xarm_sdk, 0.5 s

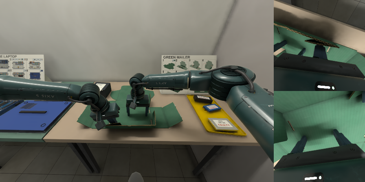R 491 -8 15, 1 0 -100, 1 100 0, 90. L 417 107 29, 17 -25 -95, 0 97 -26, 0. Base. Camera 116 -1 406, 85 -1 -53, -1 -100 0
right.set_servo_cartesian([490.8, -7.5, 14.7, 180.0, 0.3, 179.3])
right.set_gripper_position(699)
left.set_servo_cartesian([417.1, 107.3, 29.0, -164.9, 9.7, -177.7])
left.set_gripper_position(0)
base.move(0.0, 0.0, 0.0)

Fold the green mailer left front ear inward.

right.set_servo_cartesian([490.8, -6.6, -3.2, 179.8, -0.1, 179.2])
right.set_gripper_position(698)
left.set_servo_cartesian([422.1, 111.4, 29.9, -164.9, 9.7, -177.7])
